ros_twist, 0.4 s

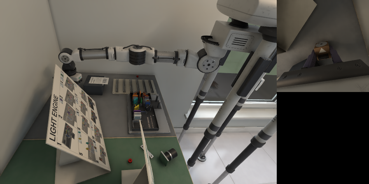R 952 109 837, 1 1 -100, 100 -9 1, 43. Base. Camera 512 741 1389, 6 -80 -60, -98 -15 10

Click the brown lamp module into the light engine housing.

twist: {linear: {x: -0.001, y: -0.001, z: 0.108}, angular: {x: 0.00, y: 0.00, z: 0.00}}
gripper: {position: 0.034}
cmd_vel: {linear: {x: 0.000, y: 0.000}, angular: {z: 0.000}}
